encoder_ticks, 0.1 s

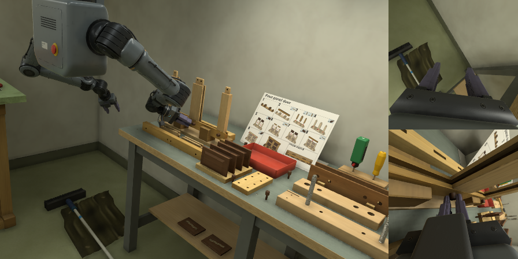R joints 53 15 -90 78 -33 -101 81, 576 -132 877, 70 -59 -40, 0 -57 82, 14. L joints -12 48 -18 109 -9 -56 -79, 451 394 807, 57 23 -79, 68 -67 29, 58. Torso joints 546. Base. Camera -627 -1287 1452, 69 64 -34, 70 -70 12
2652,2224,1027,2940,1670,903,2973,14,1909,2595,1842,3286,1945,1413,1152,58,546,0,0,2048

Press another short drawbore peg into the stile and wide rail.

2669,2218,1018,2918,1671,929,2974,0,1914,2593,1844,3283,1940,1413,1152,58,546,0,0,2048
